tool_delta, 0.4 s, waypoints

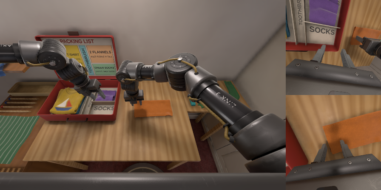R -40 614 410, 11 99 9, 99 -11 2, 44. L -244 497 376, 23 97 7, 97 -23 -6, 50. Base. Head 0 52. Camera 686, 0 79 62, 100 0 0

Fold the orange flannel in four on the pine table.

R496484553500500500500 L501494495499497493500 B500500500
